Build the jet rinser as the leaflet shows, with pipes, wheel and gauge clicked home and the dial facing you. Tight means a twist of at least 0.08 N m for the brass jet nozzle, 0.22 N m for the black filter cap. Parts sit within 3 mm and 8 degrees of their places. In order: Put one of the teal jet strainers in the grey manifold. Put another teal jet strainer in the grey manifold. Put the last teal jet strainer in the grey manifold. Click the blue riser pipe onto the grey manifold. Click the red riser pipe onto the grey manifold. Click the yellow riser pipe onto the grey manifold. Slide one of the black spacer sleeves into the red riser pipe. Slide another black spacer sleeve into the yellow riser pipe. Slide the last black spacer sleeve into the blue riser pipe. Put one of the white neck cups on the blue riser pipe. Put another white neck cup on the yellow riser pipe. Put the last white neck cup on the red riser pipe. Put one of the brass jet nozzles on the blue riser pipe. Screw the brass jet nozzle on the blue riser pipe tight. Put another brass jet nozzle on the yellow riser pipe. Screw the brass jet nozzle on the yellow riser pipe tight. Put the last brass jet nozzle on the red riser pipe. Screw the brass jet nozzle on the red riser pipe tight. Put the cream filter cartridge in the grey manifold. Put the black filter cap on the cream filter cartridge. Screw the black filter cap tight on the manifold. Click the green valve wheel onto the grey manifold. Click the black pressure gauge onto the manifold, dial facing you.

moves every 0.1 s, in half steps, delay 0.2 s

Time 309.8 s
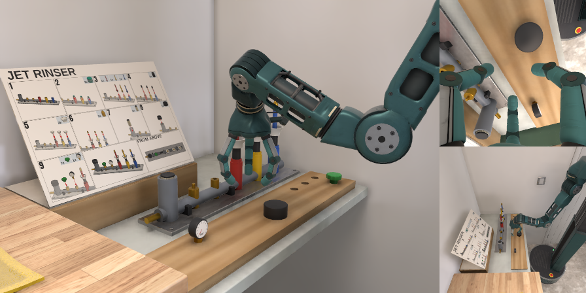C514 R525572472499600500493500400066t500459653i535520653m464521653e580539429

R528528500
R510514499
hold
hold
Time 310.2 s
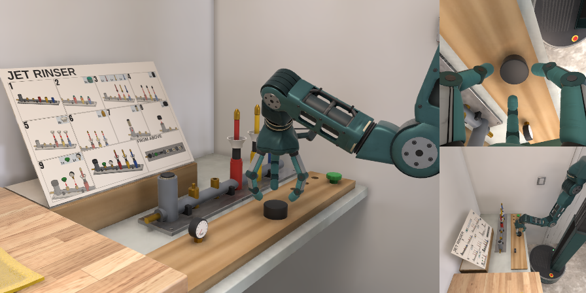C514 R538580472500600500493500400066t500459653i536520653m464521653e592543425

R500520500
R502538499
R502542499
R500530500
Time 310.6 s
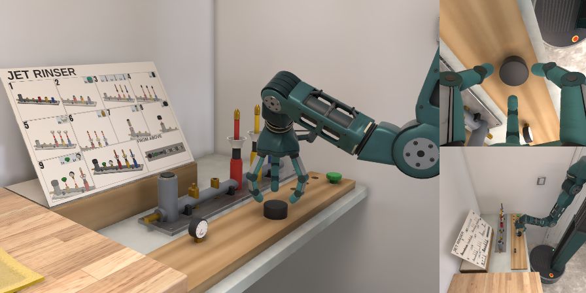C514 R538583472500600500493500400066t500459653i536520653m464521653e593543424

R500516500
R500506500
hold
hold
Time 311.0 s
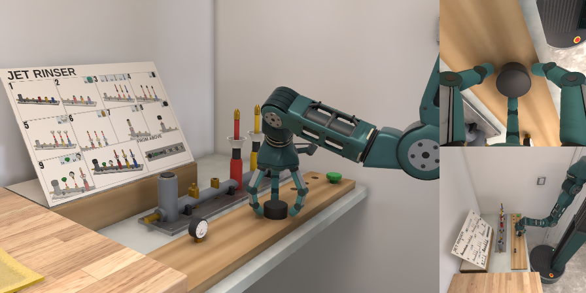C514 R538588472500600500493500400066t500459653i536520653m464521653e594543424

Rt500505500i495497500m505497500
hold
Rt500505500m505497500
Rt500505500i495497500m505497500
Rt500504499i495497499m505497499
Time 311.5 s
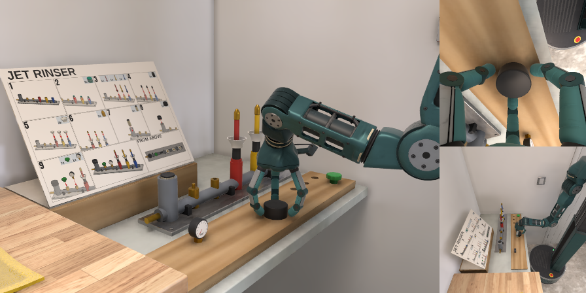C514 R538588472500600500493500400057t500463653i532518653m468518653e594543424

Rt500515495i481489492m520489492
Rt500525489i468481482m532481482
Rt500519492i474485487m526485487
R500496500t500519493i474485487m527485487
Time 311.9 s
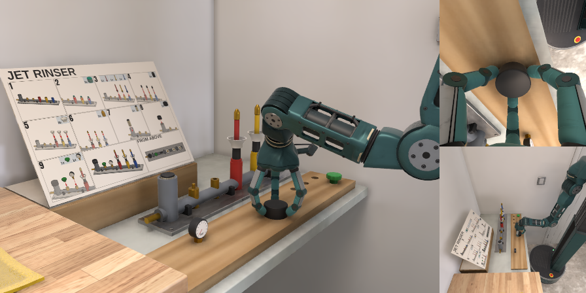C514 R538588472500600500493500400048t500468651i528516652m472516652e594543424

R500488500t500519493i473484486m528484486
R500474500t500520492i472484485m528484485
R500462500i472484486
R500464500
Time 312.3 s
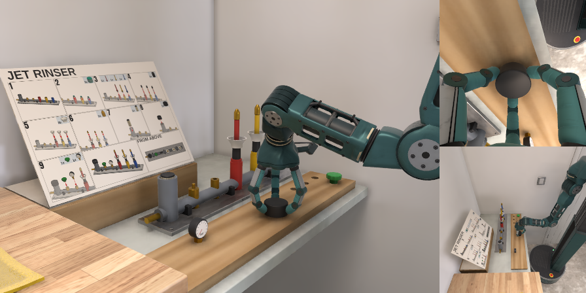C514 R538586472500600500493500400047t500469651i528516652m472516652e594543424

hold
hold
hold
hold
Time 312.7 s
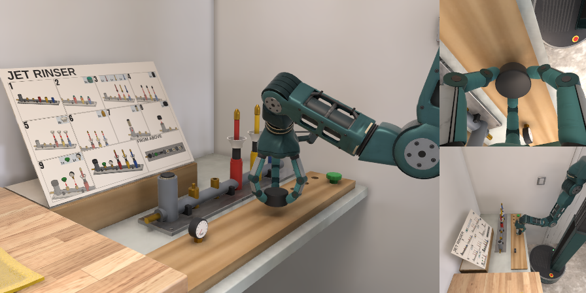C514 R538581472500600500493500400047t500469651i528516652m472516652e593543425

R484482500500492500500
R467466501500484500500
R446456501500474500500
R435458500499466498500
R426458502500462500500
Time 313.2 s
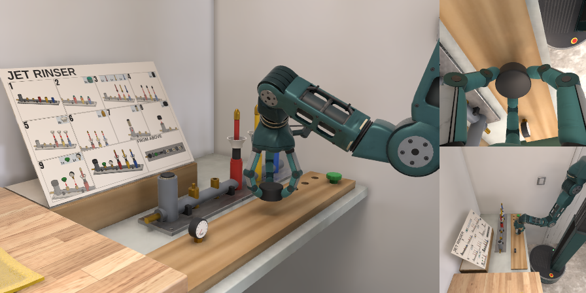C514 R532576472500600500503500400047t500469651i528516652m472516652e588541427

R426462502500462500500
R426466502498462501500
R426468502498464501500
R425470501501464502500
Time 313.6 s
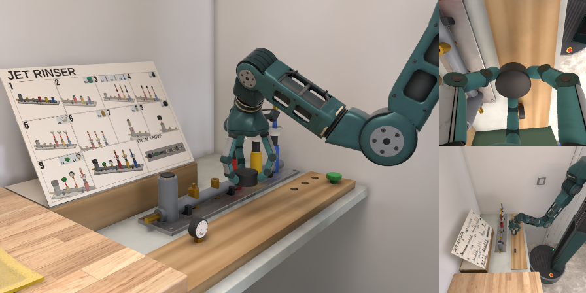C514 R517568472501600500530500405047t500469651i528516652m472516652e577537431

R425470501501462502500
R428474501500462500500i471484485m529484485
R426474502498462501500
R426476502500462503500
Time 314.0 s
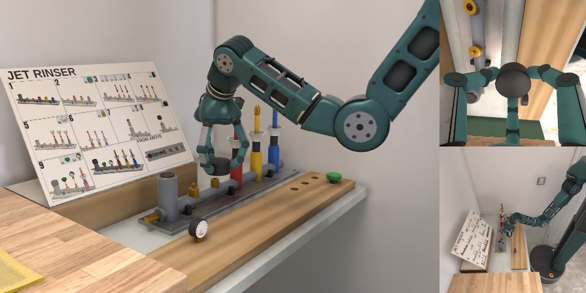C514 R502563472501600500554500416047t500469651i528516652m472516652e566532434

R428478501500464503500
R426482499501464502500
R429488499500464500500
R440498500500470500500
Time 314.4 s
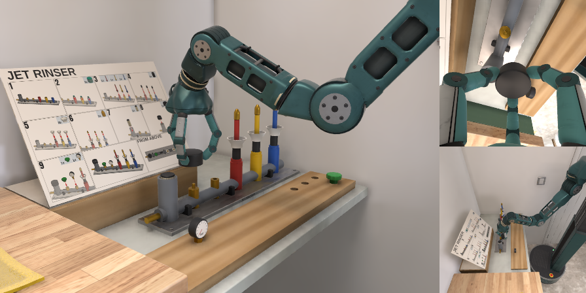C514 R486558472500600500574500432047t500469651i528516652m472516652e556524437

R457508502500478503500i471485485m529485485
R478514502i471485485m529485485
R494514502i471485485m529485485
R500510500500500500500i471485485m529485485
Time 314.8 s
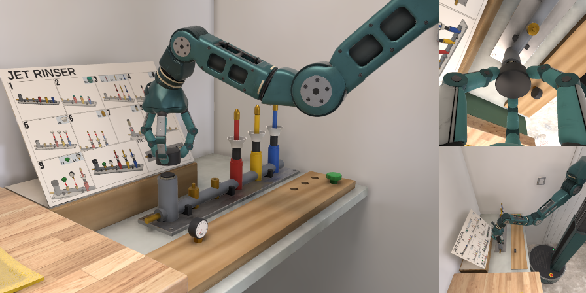C514 R477559472500600500584500446047t500469651i528516652m472516652e551519439

R502506499500500500500i471485485m529485485
Ri471485485m529485485
Ri471485485m530485485
Ri471485485m530485485
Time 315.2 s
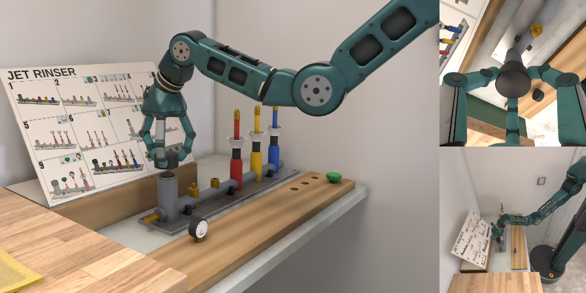C514 R477561472500600500584500446047t500469651i528516651m472516652e551519439

R503510500i471485485m530485485
R504522499i471485485m530485485
R502528499i471485485m530485485
R500524500i471485485m530485485
R500522500i471485485m530485485
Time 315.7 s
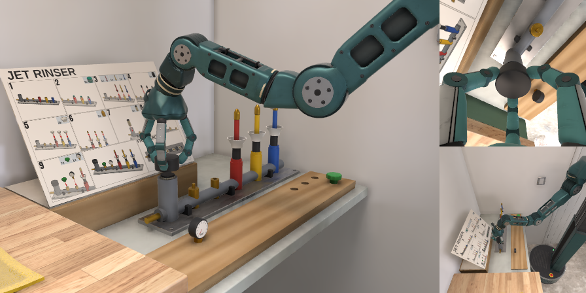C514 R477563472500600500584500446047t500469651i528516652m472516652e552520439

R502520499i471485485m530485485
R500516500i471485485m530485485
R502514499i470485485m529485485
R500508500i470485485m530485485
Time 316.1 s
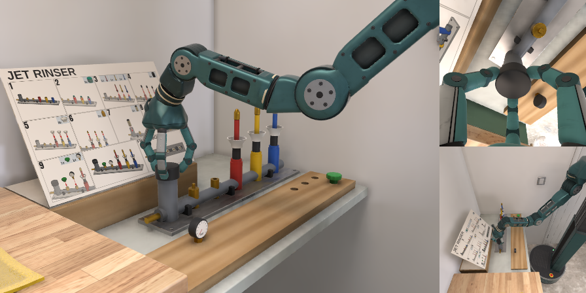C514 R477567472500600500584500446047t500469651i528516652m472516652e553521439

R501502502500508500500i470485485m530485485
R501500502500548500500i470485485m530485485
R501500502500592500500i471485485m530485485
R501500502500618500500i471485485m530485485
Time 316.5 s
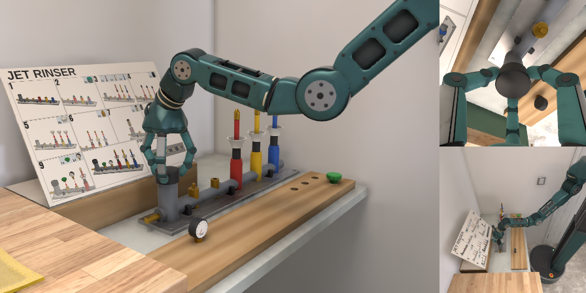C514 R477569472500600500581500442047t500469651i528516651m472516652e552521438

R501500502500618500500i471485485m530485485
R501500502502602499500i471486486m530485485
R501500502502586499500i471485485m530485485
R501500502500576500500i471485485m530485485
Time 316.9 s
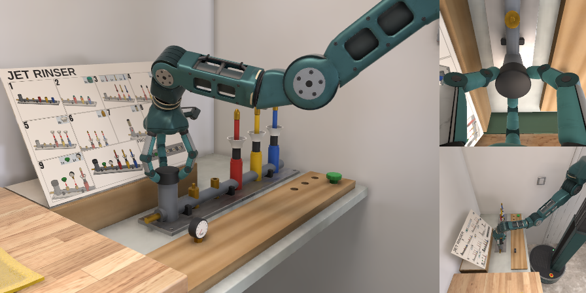C514 R477569472500600500517500401047t500469651i528516651m472516652e542511436

R501500502500554500500i471485485m530485485
R501498502500526500500i470485485m530485485
Ri470485485m530485485
Ri470486485m530486485
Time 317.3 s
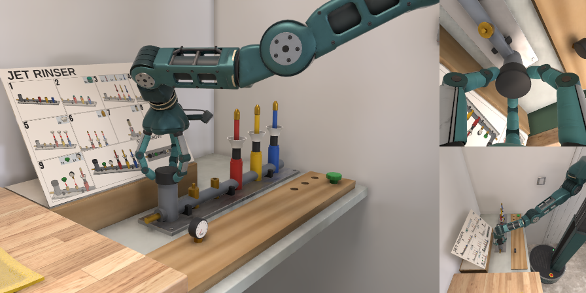C514 R477569472500600500472500404047t500469651i528516651m472516652e535499438

R501500502t500518493i473487487m528487487
Rt500508498i487494496m513494496
R501500502500498500500t500499500i500500501m500500501
Rt500499500i501500500m499500500
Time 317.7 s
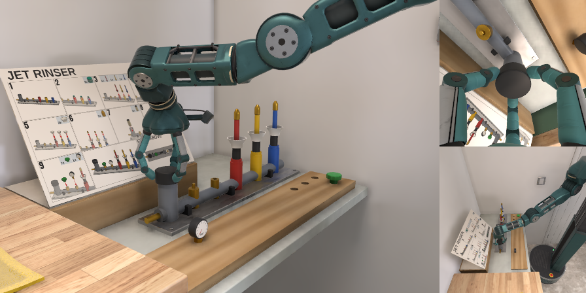C514 R477569472500600500471500404047t500469651i528516652m472516652e535499438

R501500502500496500500t500498500i501501500m499500500
R500500503496474501500i501501499m499501499
R500500503488444502500t500496500i503502500m498501500
R500500503483422501500t500494501i506503500m495503500
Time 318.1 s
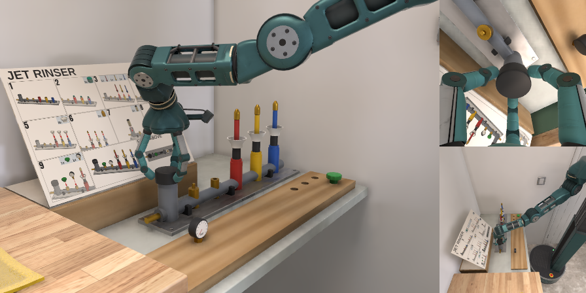C514 R477569472500600499477499403052t500467651i530517652m469518652e536502438

R498500501480406498500t500494501m495503500
R497500503478390495500t500496501
R496500501478380490500
R494500502480380485500t500498500
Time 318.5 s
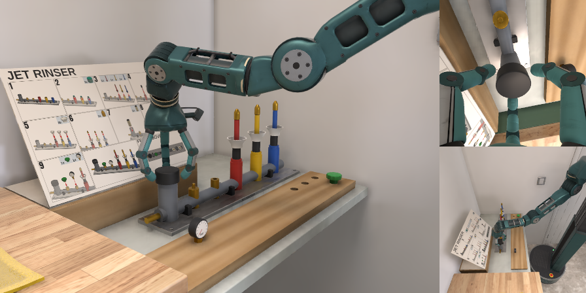C514 R477569472507599487539485409064t500460652i535520652m465520652e542509441

R496500501487416490500t500499500
R498498501495462497500
hold
hold
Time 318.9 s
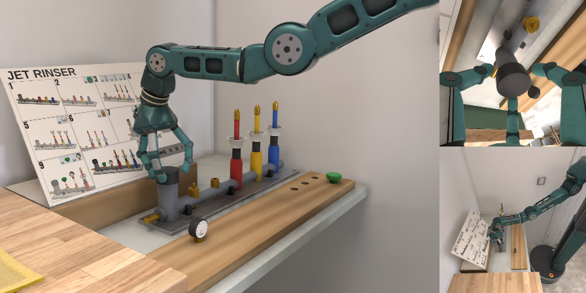C514 R477569472522597486581474448066t500459652i536521652m464521652e539502446

R500500500
hold
Rt500505500i497498500m504498500
Ri492495500m508495500
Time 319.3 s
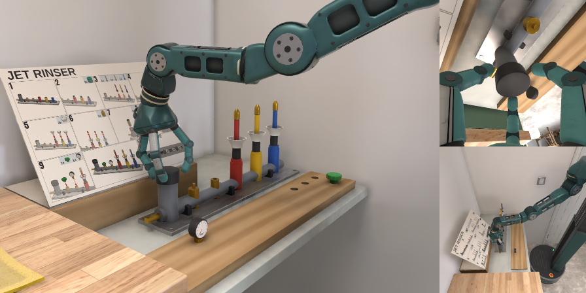C514 R477569472522597486581474448066t500459652i536521652m464521652e539502446

R502500499500502500500t500505500i496498500m504498500
Rt500505500i496498500m504498500
R501500502500502500500t500502500i498499500m503499500
Rt500513496i484491494m517490494
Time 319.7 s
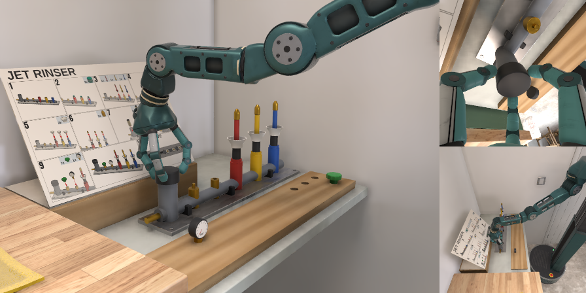C514 R477569472522597486581474447054t500465653i531518652m469518652e539502446

R500500500500502500500t500526489i468482483m533481483
R500500500500502500500t500534483i460477474m541476473
R501498502500520500500t500531485i464479477m538478475
R501498502500560500500t500528487i467481480m535479478
R504498502499598498500t500526489i469482482m534480481
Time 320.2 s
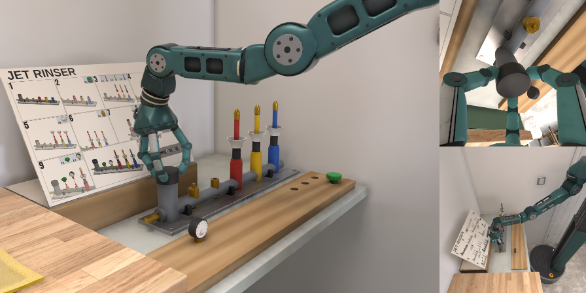C514 R477569472521597485580474445047t500468651i527516651m471516652e540503446

R504498502499618498500t500525489i470483483m533481481
R504498502499624498500t500524490m532481482
R506498500500624500500i471483484
R506498500500624500500
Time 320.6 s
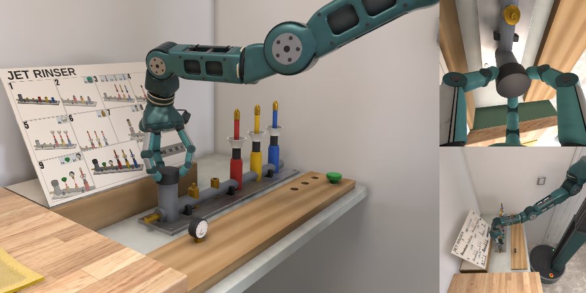C514 R477569472507597475527474407047t500468651i527516651m471517652e539501446

R504498499499626498500
R504498499499626498500
R503498497499626498500
R503498497497624500500
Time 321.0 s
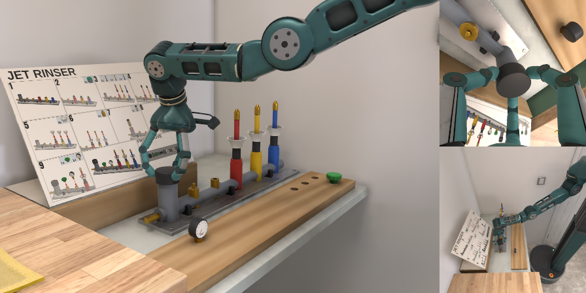C514 R478569472485597479447474419047t500468651i527516651m471516652e537498446

R500498497497624500500t500523491m531482483
R500498497498626501500
R500498497498626501500
R499498498498624501500
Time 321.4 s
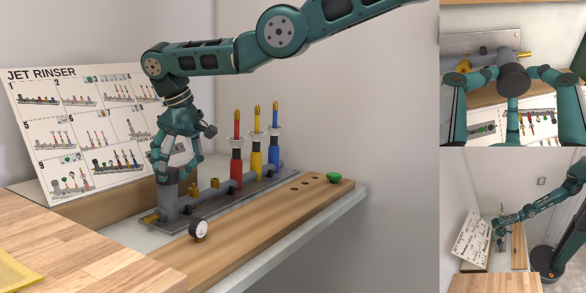C514 R478569472475597498404475489047t500468651i527516651m472516652e535493447

R499498498498624501500i471484485
R497498500498626501500
R497498500498626504500
R497498500500626503500i472484485m530482483
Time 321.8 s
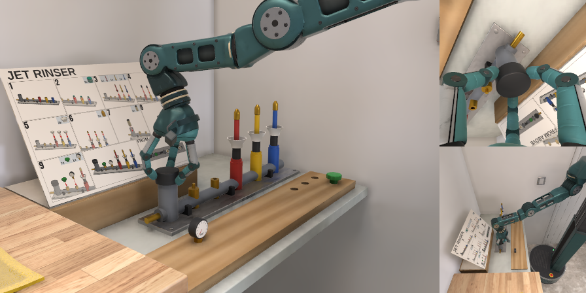C514 R477570471482597519430474566048t500468651i527516651m471516652e535492448

R497498503500626503500t500522491
R497498503500626503500
R497498503500626503500
R497498503500608503500
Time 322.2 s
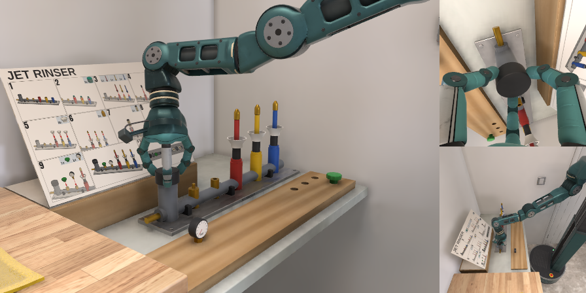C514 R477570472503597526506474596048t500468651i527516651m472516652e537497448

R498498501501564502500t500524490i471484484m531481482
R500498500501522502500
hold
hold
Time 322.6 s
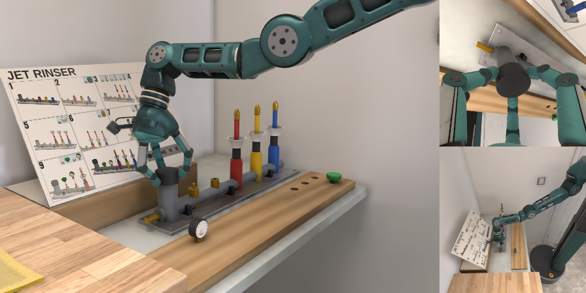C514 R477570472517597520560474575048t500468651i527516651m472516652e538499447

Rt500515495i481490492m520488491
R503498500500498500500t500503499i497498499m504498499
Rt500499500i501500500m499500500
R503498500502488499500t500499500i501501500m499501500
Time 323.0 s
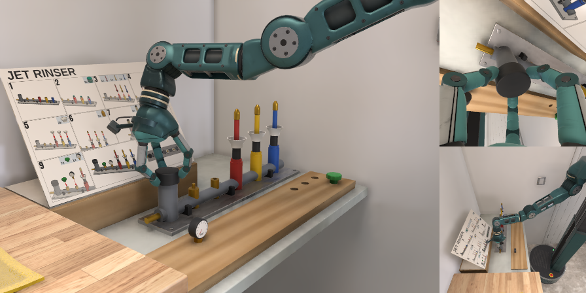C514 R477570472516597520560475576049t500467652i528516652m471517652e538500447

R504500499503450500500t500499500i501501500m498501500
R504500499501408502500t500499500i502501500m498501500
R506502498500382500500t500495500i506503500m495503500
R506500500499376498500t500494500
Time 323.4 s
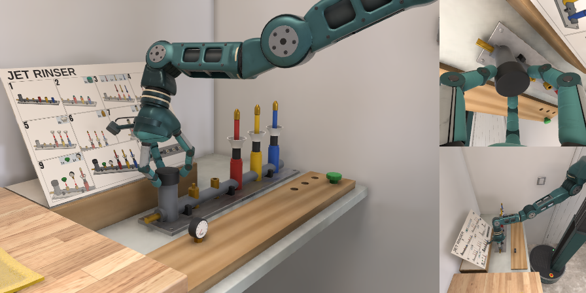C514 R477569472509596525533474590054t500464652i530517652m469518652e538499447

R504500499499376498500t500494500
R503498500500376500500t500498500
R503498500500376500500
R504498502500376500500t500501500
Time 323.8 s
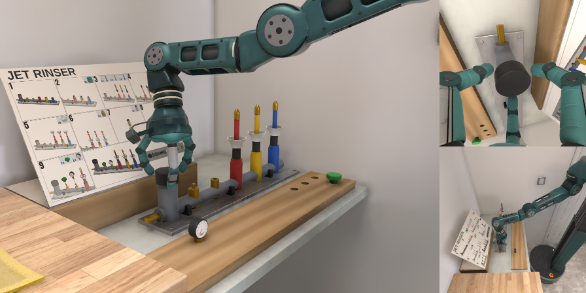C514 R478570472487596523452473584065t500458652i535520652m465520652e536494448

R503498503499376498500
R503500503499374498500
R500498503500374500500
R500502503500376500500
